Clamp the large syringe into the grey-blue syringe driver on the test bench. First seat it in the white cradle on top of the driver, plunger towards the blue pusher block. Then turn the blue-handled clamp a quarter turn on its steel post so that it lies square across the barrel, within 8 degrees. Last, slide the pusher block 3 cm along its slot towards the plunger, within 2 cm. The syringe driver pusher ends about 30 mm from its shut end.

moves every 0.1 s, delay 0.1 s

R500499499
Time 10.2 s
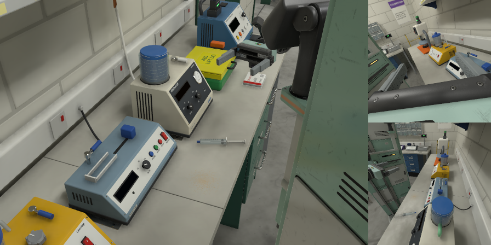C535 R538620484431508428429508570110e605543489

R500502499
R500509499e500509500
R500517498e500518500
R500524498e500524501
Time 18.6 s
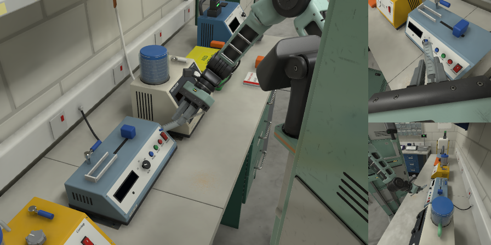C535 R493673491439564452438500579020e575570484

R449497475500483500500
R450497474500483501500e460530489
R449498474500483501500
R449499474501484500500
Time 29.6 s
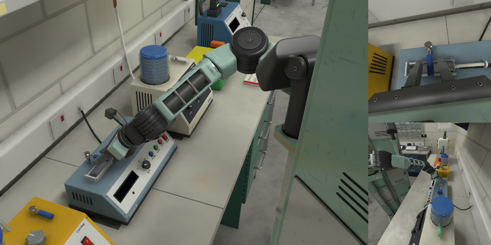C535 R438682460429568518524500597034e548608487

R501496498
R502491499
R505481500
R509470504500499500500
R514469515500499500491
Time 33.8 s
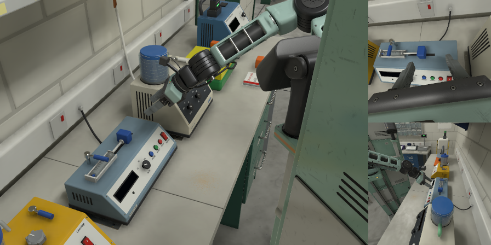C535 R474661497426567510514500599070e593585504

hold
hold
hold
hold
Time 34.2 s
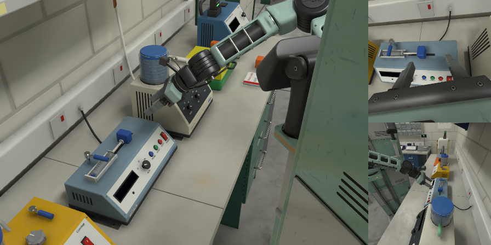C535 R474661497426567510514500599070e593585504

hold
hold
hold
hold
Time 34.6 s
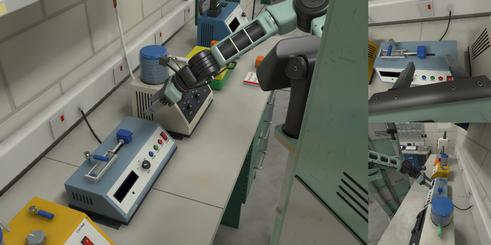C535 R474661497426567510514500599070e593585504

done
